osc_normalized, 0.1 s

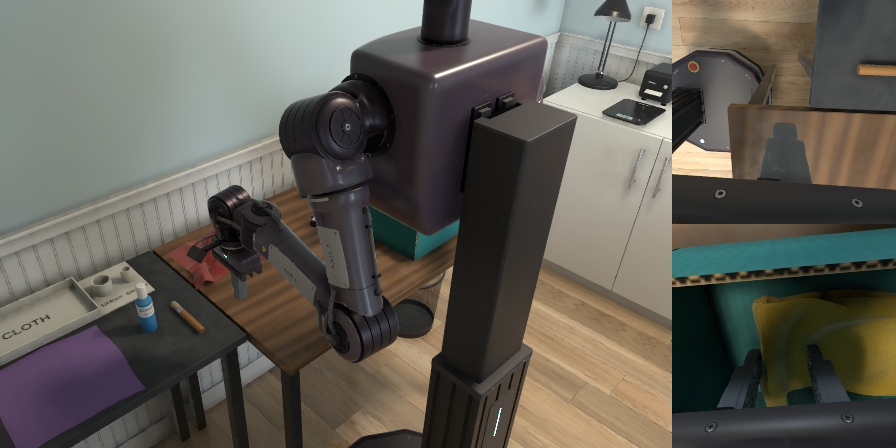R 385 -467 801, 20 0 -98, -3 100 0, 40. L 318 242 931, -1 0 -100, 100 -2 -1, 0. Base. Camera -505 721 1720, 62 -56 -55, -67 -74 0

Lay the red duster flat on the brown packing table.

[-0.014, 0.000, 0.094, 0.002, -0.026, 0.000, 0.27, 0.000, 0.000, 0.000, 0.000, 0.000, 0.000, 1.00, 0.000, 0.000, 0.000]
